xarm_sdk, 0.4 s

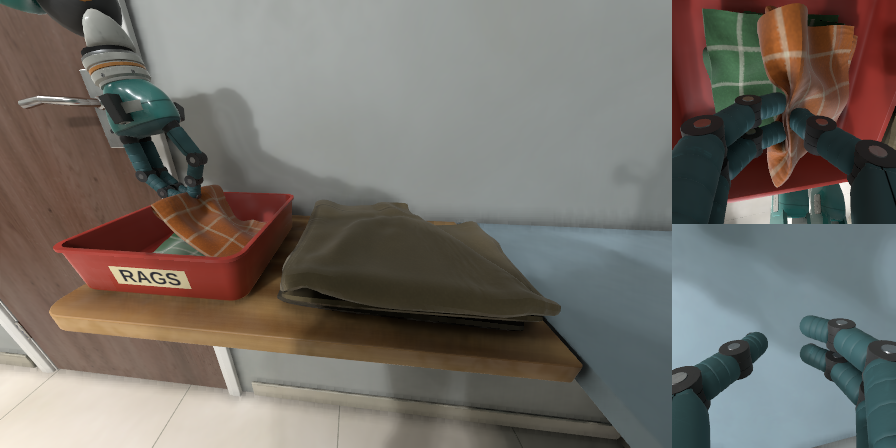R 518 -314 159, -1 -1 -100, 100 1 -1, 23, tips 0 -21 145, 12 19 147, -12 19 147. L 358 419 68, 12 -23 -97, 42 -87 26, 0, tips 0 12 145, 12 -6 147, -12 -4 145. Base. Head 30 25. Camera 182 46 169, 78 45 -42, 50 -87 0
right.set_servo_cartesian([518.4, -313.8, 158.7, -179.5, 0.4, 90.7])
right.set_gripper_position(154)
right.move_thumb(0.0, -20.6, 145.5)
right.move_index(11.5, 19.4, 146.6)
right.move_middle(-11.5, 19.3, 146.6)
left.set_servo_cartesian([358.1, 418.6, 67.8, 164.9, -0.4, 25.6])
left.set_gripper_position(0)
left.move_thumb(0.0, 11.8, 144.7)
left.move_index(11.5, -5.7, 146.6)
left.move_middle(-11.5, -4.3, 145.3)
base.move(0.0, 0.0, 0.0)
head.move(30.0, 25.0)

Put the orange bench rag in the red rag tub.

right.set_servo_cartesian([518.6, -313.7, 158.9, -179.5, 0.4, 90.7])
right.set_gripper_position(152)
right.move_thumb(0.0, -21.2, 145.5)
right.move_index(11.5, 19.0, 146.5)
right.move_middle(-11.5, 19.2, 146.8)
left.set_servo_cartesian([351.6, 431.5, 43.3, 164.9, -0.4, 25.7])
left.move_thumb(0.0, -15.6, 128.6)
left.move_index(11.5, 17.4, 134.4)
left.move_middle(-11.5, 15.3, 134.3)
